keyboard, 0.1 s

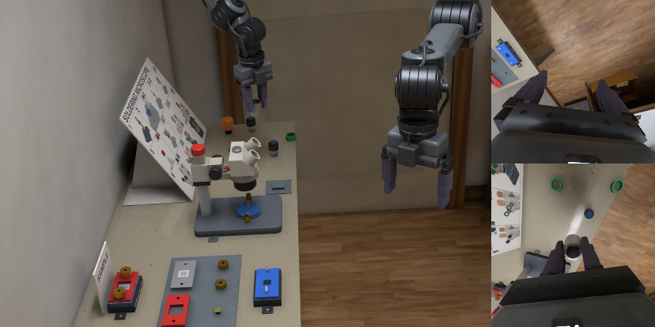R -53 838 1790, -1 100 0, 89 1 46, 32. L 241 714 1094, 0 100 0, 80 0 -60, 94. Base. Camera 1027, -5 49 87, 100 10 0

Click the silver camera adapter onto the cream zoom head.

R> a4 r13 s20 x32
